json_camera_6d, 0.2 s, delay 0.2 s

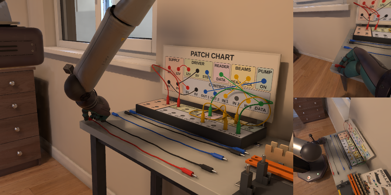R -199 68 967, -44 62 65, 73 -18 66, 0, tips 15 37 124, 16 58 125, 7 43 70, -10 40 63, -21 39 56. Base. Camera 332, 1 -97 -25
{"arm": {"position": [-0.199, 0.068, 0.967], "rotation": [-0.521, -0.767, 0.374, 0.732, -0.176, 0.658], "gripper": 0.000, "thumb": [0.015, 0.037, 0.124], "index": [0.016, 0.058, 0.125], "middle": [0.007, 0.043, 0.070], "ring": [-0.010, 0.040, 0.063], "little": [-0.021, 0.039, 0.056]}, "base": [0.000, 0.000, 0.000]}

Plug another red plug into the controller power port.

{"arm": {"position": [-0.118, 0.026, 0.973], "rotation": [-0.581, -0.746, 0.326, 0.727, -0.295, 0.621], "gripper": 0.000, "thumb": [0.016, 0.042, 0.123], "index": [0.017, 0.054, 0.124], "middle": [0.007, 0.043, 0.066], "ring": [-0.010, 0.040, 0.060], "little": [-0.021, 0.040, 0.053]}, "base": [0.000, 0.000, 0.000]}
